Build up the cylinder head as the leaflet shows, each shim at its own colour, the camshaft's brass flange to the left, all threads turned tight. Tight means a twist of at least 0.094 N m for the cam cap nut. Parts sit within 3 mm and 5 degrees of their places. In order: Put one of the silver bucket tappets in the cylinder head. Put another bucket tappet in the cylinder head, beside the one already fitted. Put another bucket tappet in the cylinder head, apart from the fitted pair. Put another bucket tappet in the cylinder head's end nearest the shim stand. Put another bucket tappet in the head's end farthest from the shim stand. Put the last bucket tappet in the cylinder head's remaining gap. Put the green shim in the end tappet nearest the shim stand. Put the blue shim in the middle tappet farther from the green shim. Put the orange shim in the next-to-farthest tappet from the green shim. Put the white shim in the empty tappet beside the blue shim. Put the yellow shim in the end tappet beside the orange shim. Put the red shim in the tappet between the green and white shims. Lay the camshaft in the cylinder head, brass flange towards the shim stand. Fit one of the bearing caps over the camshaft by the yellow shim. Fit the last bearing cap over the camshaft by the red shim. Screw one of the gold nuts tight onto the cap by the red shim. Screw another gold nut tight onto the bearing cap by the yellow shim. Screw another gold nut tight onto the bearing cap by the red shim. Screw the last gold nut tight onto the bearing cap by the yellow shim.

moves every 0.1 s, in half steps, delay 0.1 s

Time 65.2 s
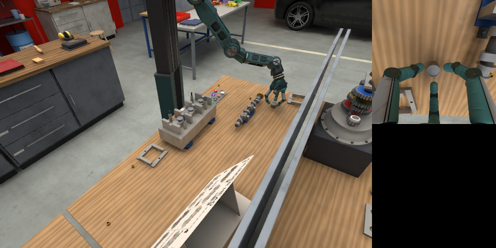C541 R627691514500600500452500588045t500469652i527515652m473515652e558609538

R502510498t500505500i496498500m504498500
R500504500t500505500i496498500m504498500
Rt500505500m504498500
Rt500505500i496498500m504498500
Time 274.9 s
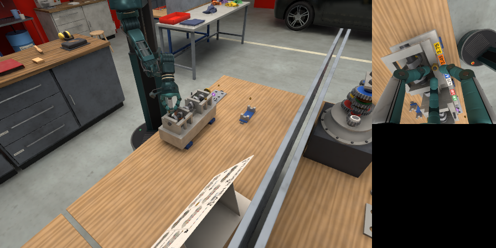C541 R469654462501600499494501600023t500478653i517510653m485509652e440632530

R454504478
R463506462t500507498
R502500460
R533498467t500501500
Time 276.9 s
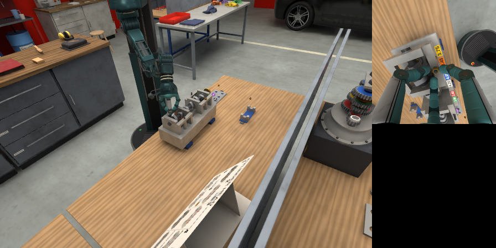C541 R468655460500600499494501600021t500481652i516509652m484509652e440630528

R491502489502492500500
R495502493502486500500i501500500
R498500500500488500500i501500500
R500498502
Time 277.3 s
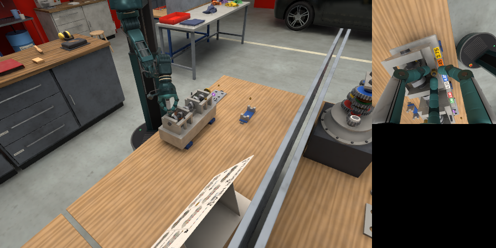C541 R467655458500600500486500599021t500481652i516509652m483510652e439629527

hold
hold
R500502498500492500500t500502500i498499500m502499500
R498504500500482500500t500505500i497498500m504498500
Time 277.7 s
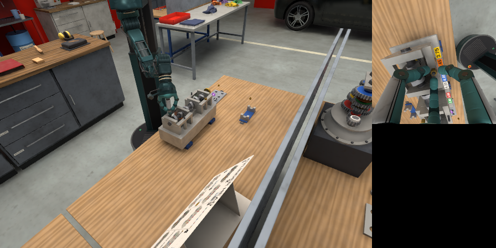C541 R467655458500600500484500599021t500481652i516509652m484509652e439629527

R498504502500486500500
Rt500505500i496498500m504497500
Rt500505500i496498500m504498500
Rt500499500i496498500m504497500
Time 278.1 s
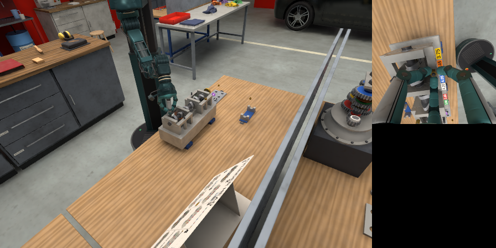C541 R467655458500600500478500597012t500486653i513507652m488507653e438630527

Ri496498500m501500499
R500502502500504500500t500510495i489494494m511493493
R500502500500522500500t500521489i479488484m522487484
R502500500500542500500t500527484i471483476m530483476
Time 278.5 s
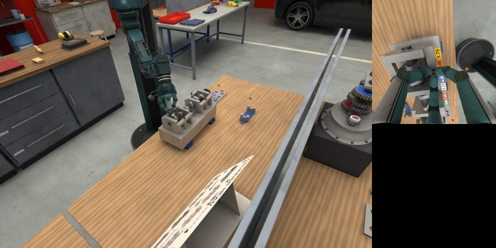C541 R467655459500600500481500598008t500487652i510506652m489506652e438630528

R500500500500552500500
R500500500500552500500i472484477
R500500500500546500500
R500500500500538500500
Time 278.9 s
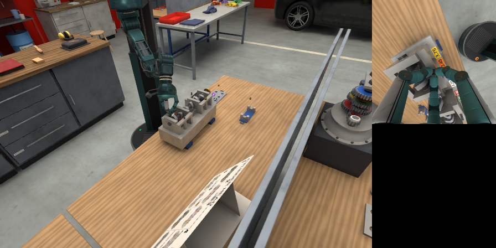C541 R467656458500600500517500598007t500488652i510506652m490506651e442627528

R500500500500536502500
R500500500502536502500
R500500500502536500500
R500500502500534500500
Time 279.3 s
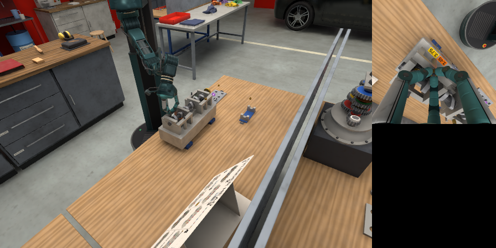C541 R467656458500600500546500589007t500488652i510506652m490506652e444623527

R500500502500536500500
R500500500500534500500
R500500500500522500500
hold
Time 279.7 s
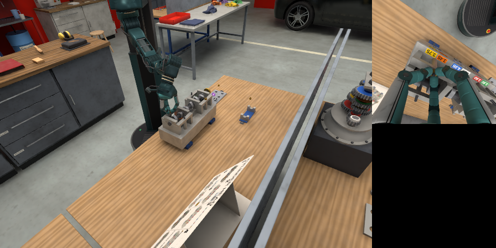C541 R467656458500600499563500577007t500488652i510506652m490506652e446620526

hold
R500498502t500519489i477488484m523488484
R500496502t500507497i492496496m508496496
Rt500499500i501500500m499500500
Rt500499500
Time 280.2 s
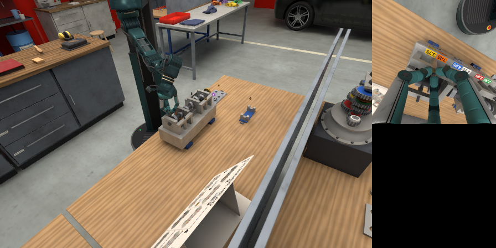C541 R467655459500600500564500577010t500486653i512507652m489506652e446620526

Rt500499499i501501499m499501499
R498498500t500499499i501501499m499501499
Rt500497499i503502500m497502500
Rm497502500
R500496500t500495500i505503500m495503500
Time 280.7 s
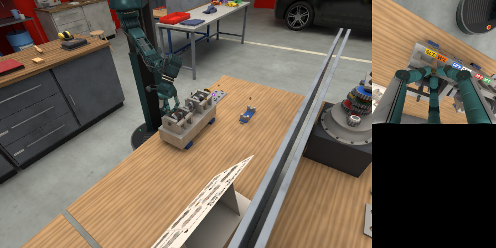C541 R467655459500600500564500577016t500483652i514508652m486508652e446619525

R500492500t500494500i506504500m494504500
R502480502500498500500
R506464505500496500500
R525456516500492500500m498501501
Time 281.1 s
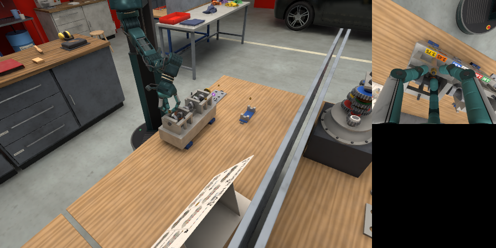C541 R467652459500600500564500577030t500476652i520511652m480511652e447618525

R551458533500486500500
R566464542500484500500
R564474542500486500500
R547488530502490500500
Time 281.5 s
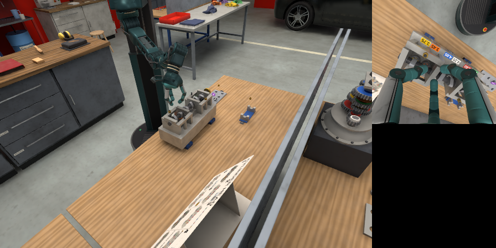C541 R480643467500600499555500584032t500476652i521512652m479512653e454615529

R521496514
hold
hold
hold
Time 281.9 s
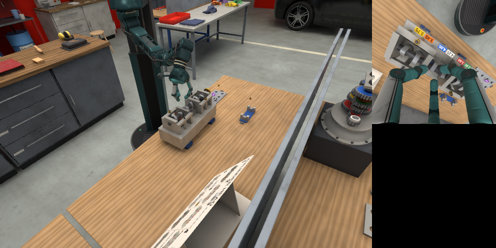C541 R483642469500600500553500585032t500476652i521512652m479512653e456615530

B498500504
B494500515
B488500531
R504498504 B482499546
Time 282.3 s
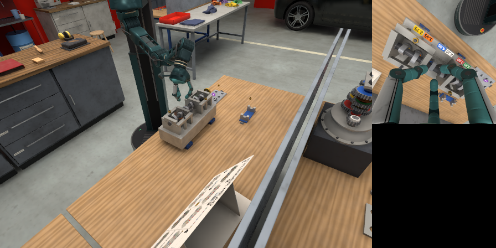C541 R486643472500600501551499586032t500476652i521512652m479512653e459615534

R505496507498498500500 B476499558
R505496507 B473498566
R501498504 B472498569
B472498568
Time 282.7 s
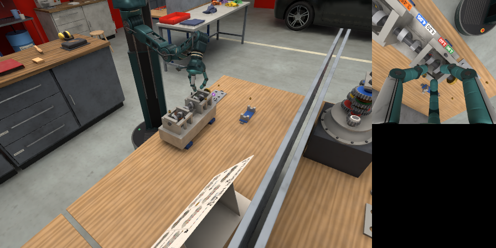C541 R515642505500600500531500595032t500476652i521512652m479512653e473615557

B474498563
B477499556
B482499543
B488499529
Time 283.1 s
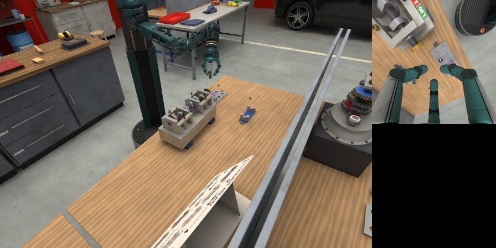C541 R530642532500600500516500599032t500476652i521512652m479512653e482615579

R497502494 B495500514
hold
R498502492
hold
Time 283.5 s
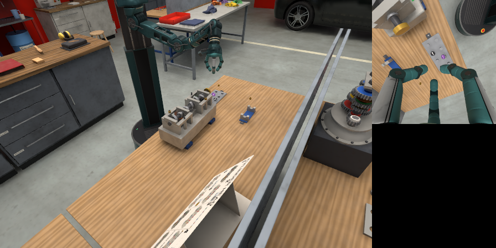C541 R533642538500600500512500599032t500476652i521512652m479512653e482615582

hold
hold
R504512516500496500500
R510528531500492500500
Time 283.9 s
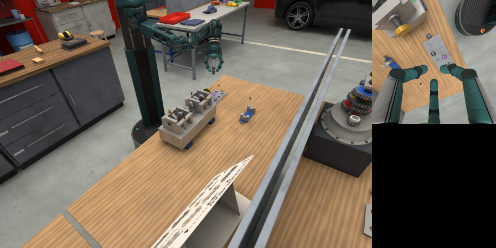C541 R533642538500600500512500599032t500476652i521512652m479512653e482616583

R516544548500490500500
R522550563500486500500
R525560577500484500500
R527564582500482500500
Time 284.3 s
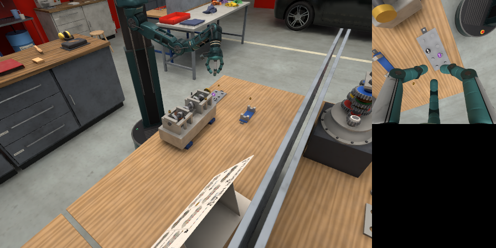C541 R537652550500600500503500600032t500476652i521512652m479512653e482625591

R527566582500482500500
R525568581500482500500
R525568581500482500500
R525568581500482500500
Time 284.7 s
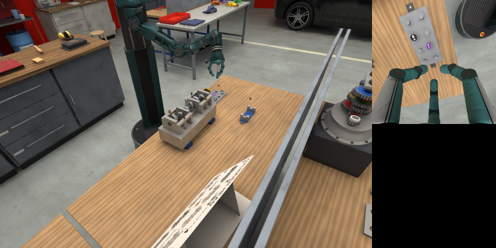C541 R543669570500600500487500599032t500476652i521512652m479512653e480633602

R526570579500482500500
R524570574501482498500
R520570565503484499500
R517564551500486500500
